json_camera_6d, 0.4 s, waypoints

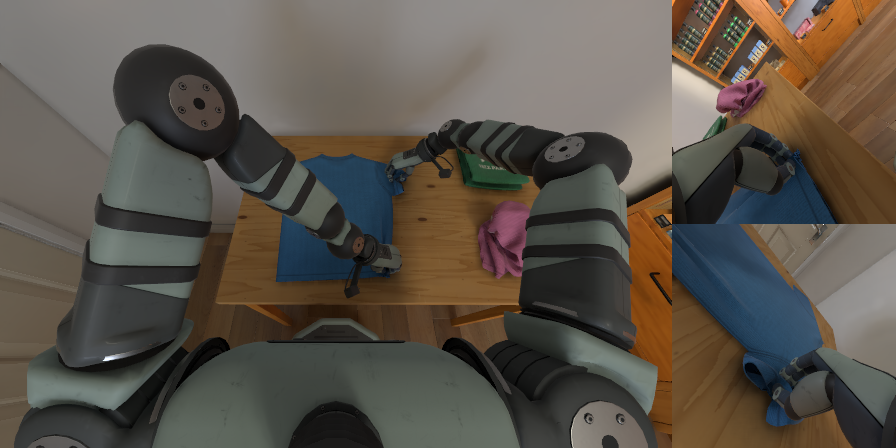R 194 -141 715, -1 49 87, -99 -15 8, 0, tips 14 39 98, 17 51 103, 4 52 103, -11 53 102. L 118 118 566, 2 49 87, -99 11 -4, 0, tips 14 -40 99, 17 -53 104, 3 -53 104, -11 -54 102. Base. Head 0 60. Camera 563, 0 -50 -87
{"right": {"position": [0.194, -0.141, 0.715], "rotation": [-0.168, 0.858, -0.484, -0.986, -0.149, 0.078], "gripper": 0.000, "thumb": [0.014, 0.039, 0.098], "index": [0.017, 0.051, 0.103], "middle": [0.004, 0.052, 0.103], "ring": [-0.011, 0.053, 0.102]}, "left": {"position": [0.118, 0.118, 0.566], "rotation": [0.110, 0.863, -0.492, -0.994, 0.105, -0.038], "gripper": 0.000, "thumb": [0.014, -0.040, 0.099], "index": [0.017, -0.053, 0.104], "middle": [0.003, -0.053, 0.104], "ring": [-0.011, -0.054, 0.102]}, "base": [0.000, 0.000, 0.000], "head": [0.001, 1.049]}

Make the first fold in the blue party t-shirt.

{"right": {"position": [0.191, -0.141, 0.716], "rotation": [-0.168, 0.858, -0.486, -0.986, -0.148, 0.079], "gripper": 0.000, "thumb": [0.014, 0.036, 0.102], "index": [0.017, 0.048, 0.103], "middle": [0.004, 0.050, 0.104], "ring": [-0.011, 0.048, 0.102]}, "left": {"position": [0.114, 0.118, 0.566], "rotation": [0.117, 0.859, -0.499, -0.993, 0.111, -0.041], "gripper": 0.000, "thumb": [0.014, -0.038, 0.101], "index": [0.017, -0.046, 0.103], "middle": [0.003, -0.051, 0.104], "ring": [-0.011, -0.049, 0.102]}, "base": [0.000, 0.000, 0.000], "head": [0.001, 1.049]}
